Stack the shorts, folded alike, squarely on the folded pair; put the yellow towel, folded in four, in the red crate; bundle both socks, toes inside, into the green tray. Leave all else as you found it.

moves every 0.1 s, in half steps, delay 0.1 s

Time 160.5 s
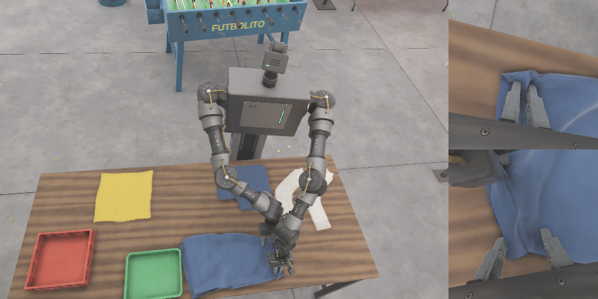C555 R583851359504593463401500487052e523769402 L591855326504595469401500487011e615758394

R508498506498500510505
R508506506498500510500
R507512505499500508500
R503520503499500506500
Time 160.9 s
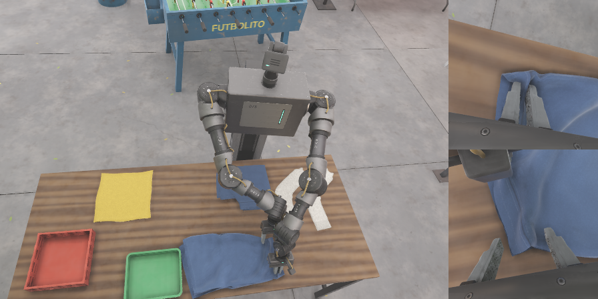C555 R584850360499592462401493487062e528768404 L591855326504595469401500487011e615758394

R500524500
R502522501
R500516500
R500508500
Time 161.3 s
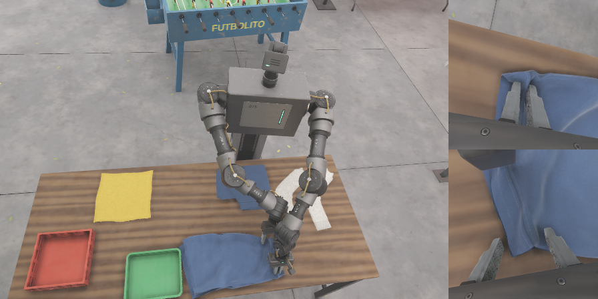C555 R585854361496592462401490487062e532770406 L591855326504595469401500487011e615758394

hold
hold
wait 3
R500502496
hold
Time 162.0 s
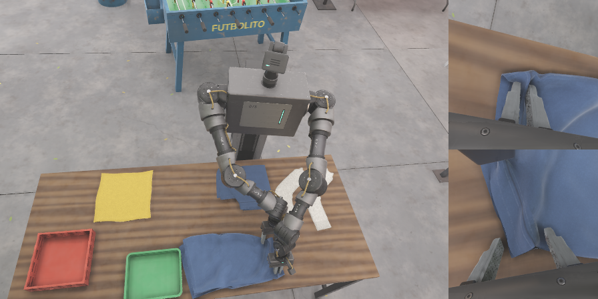C555 R585855361496592462401491487062e532770406 L591855326504595469401500487011e615758394

hold
R500500500
hold
R501502498
R501506498
R500508500
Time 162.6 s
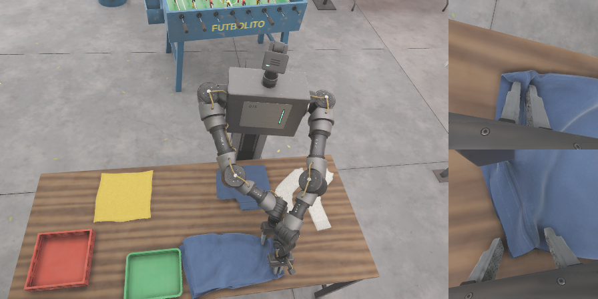C555 R585855361496592462401491487062e532770406 L591855326504595469401500487011e615758394

R500508500
hold
hold
R500508500502500501500
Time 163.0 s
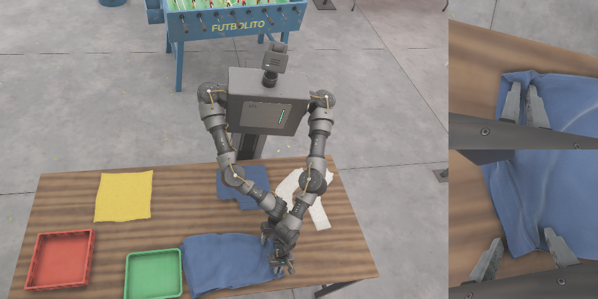C555 R585856361497592461401491487062e532771406 L591855326504595469401500487011e615758394

hold
hold
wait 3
R498506499501500503494
R494506499
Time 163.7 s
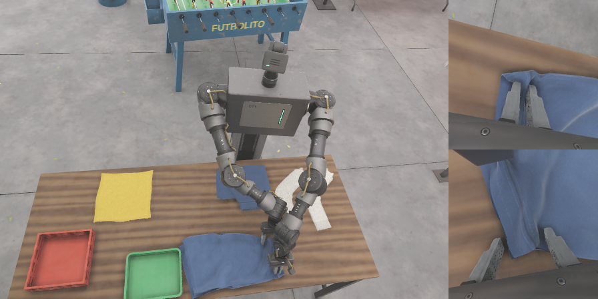C555 R585856361497592462401491487062e532771406 L591855326504595469401500487011e615758394

R492506499499500502491
R488506497
R486506496502500501491
R488506497
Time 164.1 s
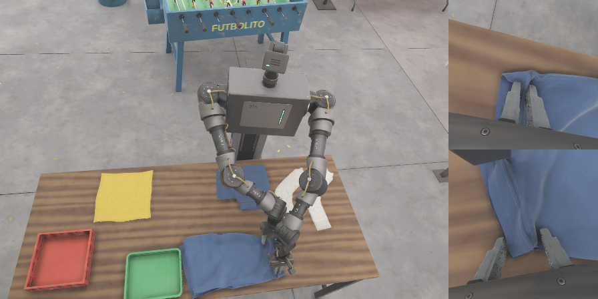C555 R584856361497592461401491487046e530771406 L591855326503595469401499487011e615758394

R490506498499500502494
R490506498499500502500
R490506498502500501494
R488506497502500501500
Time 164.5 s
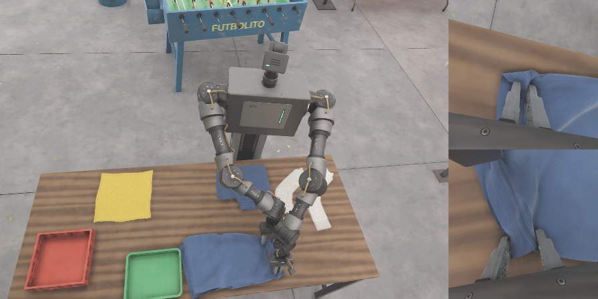C555 R582856360496592462401491487033e529771405 L591855326504595469401499487011e615758394

R490508498500500500493
R490508498
R494506499502500501493
R492506499502500501500
